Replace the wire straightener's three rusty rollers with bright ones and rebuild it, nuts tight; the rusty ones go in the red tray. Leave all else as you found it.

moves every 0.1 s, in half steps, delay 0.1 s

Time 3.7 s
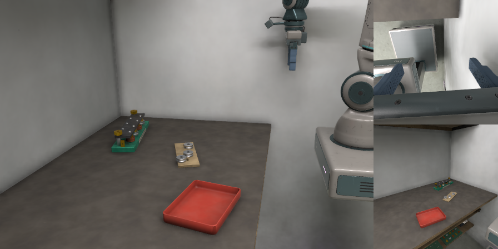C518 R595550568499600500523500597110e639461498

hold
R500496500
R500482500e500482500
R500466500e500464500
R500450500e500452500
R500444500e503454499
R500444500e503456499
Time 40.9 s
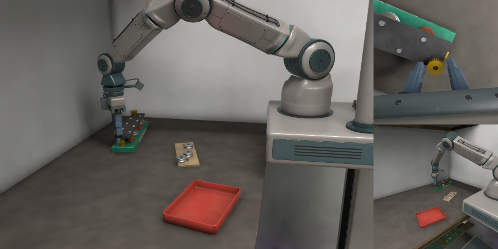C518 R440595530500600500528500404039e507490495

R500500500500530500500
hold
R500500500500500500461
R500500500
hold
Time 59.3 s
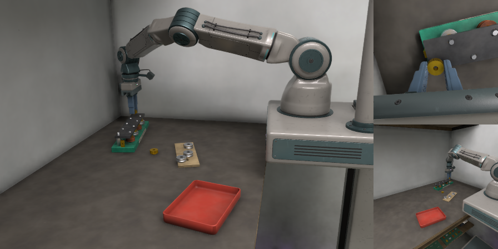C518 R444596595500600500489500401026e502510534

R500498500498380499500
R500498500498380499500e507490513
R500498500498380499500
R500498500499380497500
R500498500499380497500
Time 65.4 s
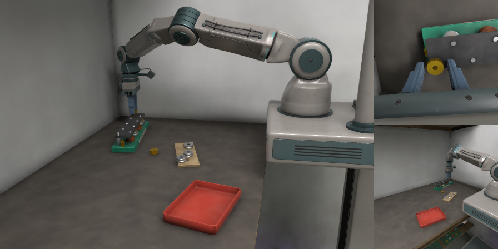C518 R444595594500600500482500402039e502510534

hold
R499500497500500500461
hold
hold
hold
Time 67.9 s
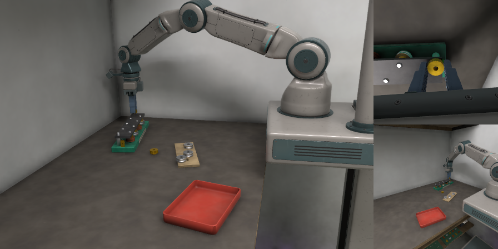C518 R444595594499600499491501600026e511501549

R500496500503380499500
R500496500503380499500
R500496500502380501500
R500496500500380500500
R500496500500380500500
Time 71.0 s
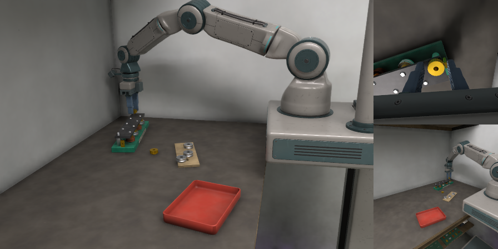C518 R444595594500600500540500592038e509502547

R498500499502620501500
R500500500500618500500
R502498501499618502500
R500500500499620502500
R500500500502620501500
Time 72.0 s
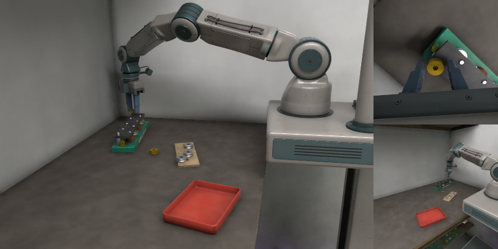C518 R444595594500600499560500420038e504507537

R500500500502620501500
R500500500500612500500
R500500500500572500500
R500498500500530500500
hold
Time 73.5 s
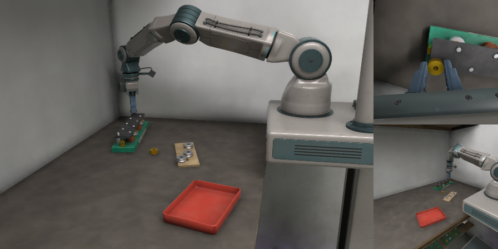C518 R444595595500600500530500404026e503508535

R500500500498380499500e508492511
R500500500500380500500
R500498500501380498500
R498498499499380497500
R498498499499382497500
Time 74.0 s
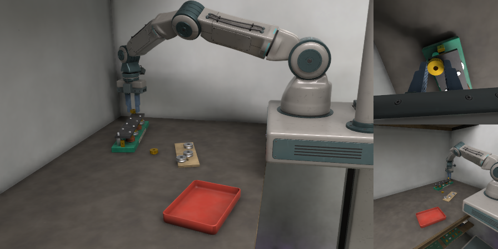C518 R444595595499600500598501478026e505505539

R498498499499380497500
R500498500499380497500
R500498500501380498500
R500498500501380498500
R500498500501380498500
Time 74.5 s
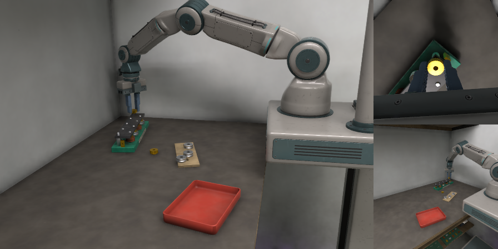C518 R444595595499600500568501573026e508502544

R500498500501380498500
R500498500501380498500e507498513
R500496500501382498500
R498496499501382498500
R498496499503380499500
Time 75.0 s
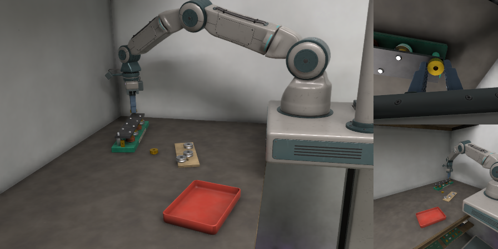C518 R444595594500600499471501596026e511501549

R498496499503380499500
R498496499503380499500
R498496499501380498500
R500496500500380500500
R500496500500380500500
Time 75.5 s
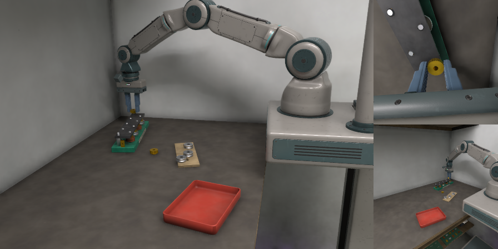C518 R444595594500600500402500522026e514500555

R498496499500380500500
R498496499500382500500
R498496499500388500500
R498494499500426500500
hold
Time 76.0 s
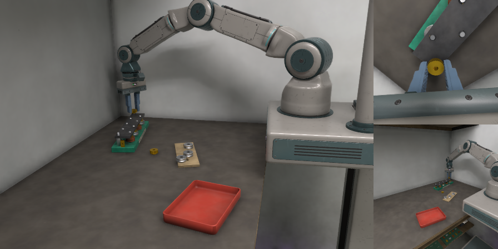C518 R444595594500600500429500430026e517501560

hold
hold
R498498499500500500512
R498500499500508500500
R500500500500548500500
R503502499500590500500
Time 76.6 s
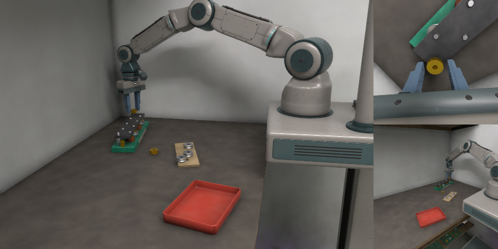C518 R443594594500600500432500427038e518501561

R503500499500614500500
R500500500500620500500
R500502500500620500500e481500470
R500502500500620500500
R501500498502620501500
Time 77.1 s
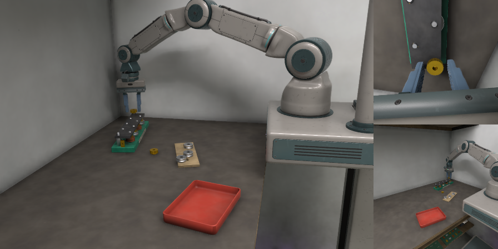C518 R444595594500600500400500510038e515500556

R500500500502620501500
R500500500500620500500
R500500500500618500500
R500500500500618500500
R502500501500620500500
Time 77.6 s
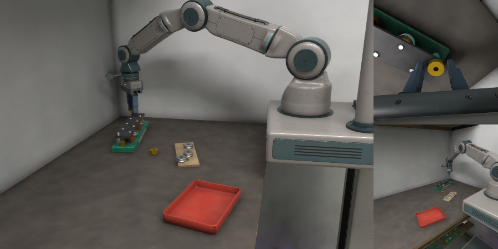C518 R444595594500600500458500591038e511501550

R500500500500620500500
R500500500500620500500
R501500498502620501500
R500500500502620501500
R500500500500620500500
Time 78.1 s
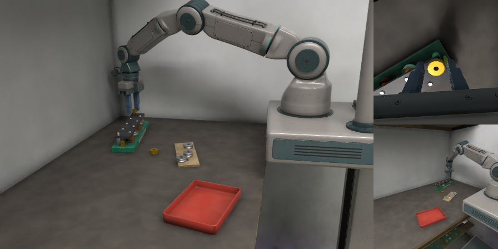C518 R444595594500600500558500581038e508502545

R500500500500618500500
R502500501502618501500
R500500500502620501500e488512476
R500500500501620503500
R500502500499620502500
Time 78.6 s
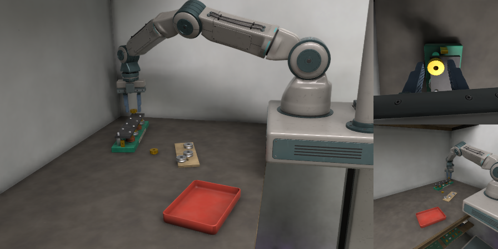C518 R444595594500600500600500491038e505504540

R502500501500620500500
R500500500500620500500
R498500499502620501500
R500500500502620501500
R500500500500618500500
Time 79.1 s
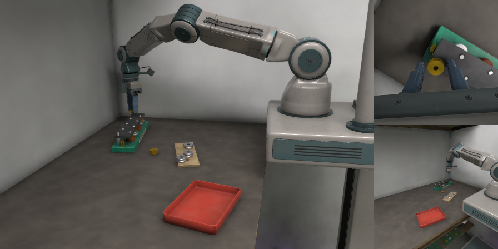C518 R444595594500600500541500409038e503508536

R500500500500612500500e492518485
R502500501500574500500
hold
hold
R500500500500500500462
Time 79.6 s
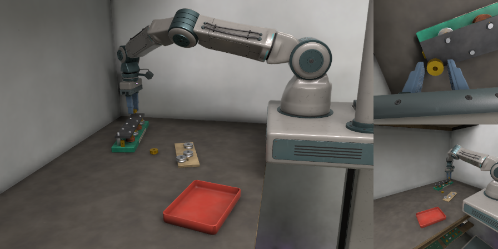C518 R444595594500600500469500405038e502511534

hold
hold
hold
R500500500500492500500
R500500500500452500500
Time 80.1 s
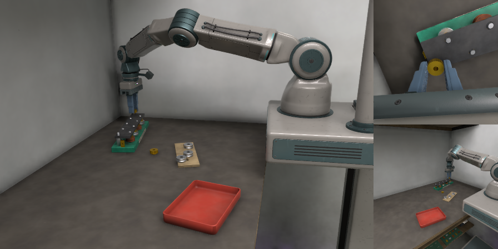C518 R444595595500600500469500405026e502511534

R500500500500410500500
R500498500500386500500
R500498500500382500500
R500498500500380500500
R500498500500380500500
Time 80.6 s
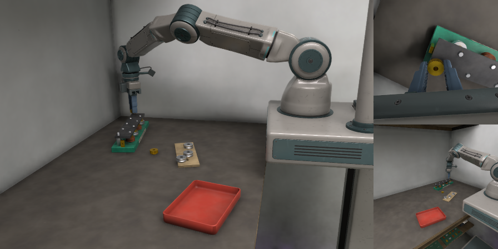C518 R444595595500600500549500413026e503508536

R500498500498380499500e507492513
R500498500498380499500
R500498500500380500500
R499498497499380497500
R498498499499380497500
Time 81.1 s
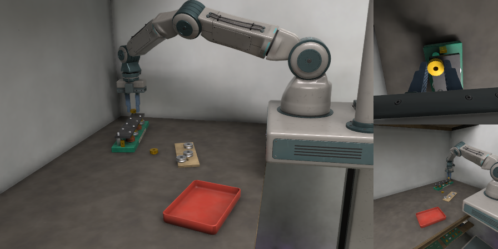C518 R444595595499600500600501499026e505504540

R500496500499380497500
R500496500499380497500
R500496500501380498500
R500496500501380498500
R500496500501382498500
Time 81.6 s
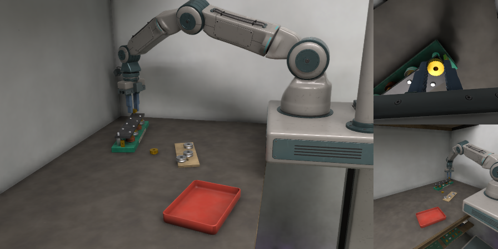C518 R444595595499600500551501586026e508502545

R500496500501382498500
R500496500501380498500e507496513
R500496500501380498500
R500496500501380498500
R500494500501380498500
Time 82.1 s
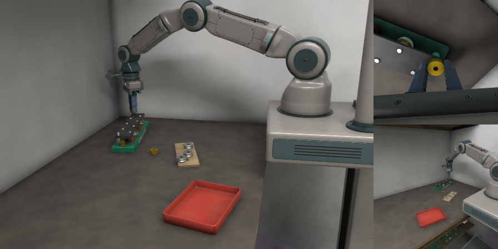C518 R444595594500600499451500587026e511500550

R500494500501380498500
R500494500501380498500
R500494500501380498500
R500494500501382498500
R500496500500382500500
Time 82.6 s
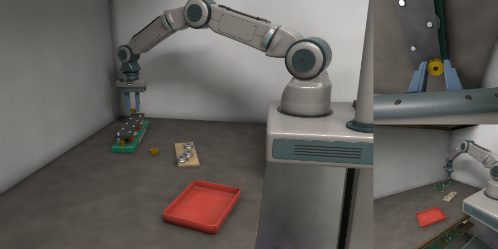C518 R444594595500600500400500501026e515500556

R500502500498380499500
R500502500498388499500
R500500500500428500500
R500498500500470500500
hold
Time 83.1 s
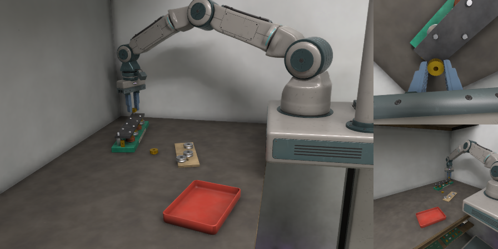C518 R444594595500600500432500426026e517501561

hold
R500496500
R503488499500502500500
R515478497500512500500
R535472493500526500500
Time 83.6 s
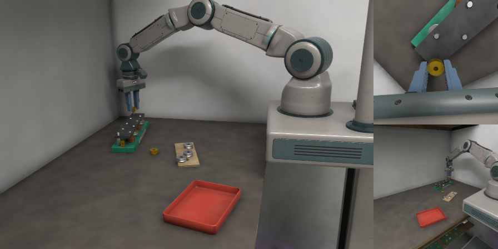C518 R444592594500600500432500426026e518500561

R559476490500536500500
R579488486500538500500e539420484
R589498485500540500500
R589504485500542500500
R576516487500542500500
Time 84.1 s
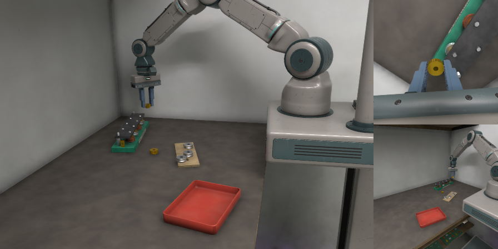C518 R461589591500600500413500451026e526483558

R558534491500540500500
R535558493498540499500
R518574496500540500500
R505576498500534500500
R502564501500528500500
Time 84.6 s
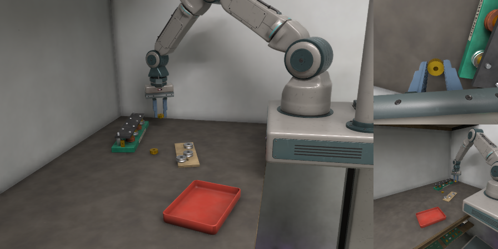C518 R472602589500600500401500485026e527480557

R500544500500516500500
R500528500500506500514
R498512499
hold
R500500500
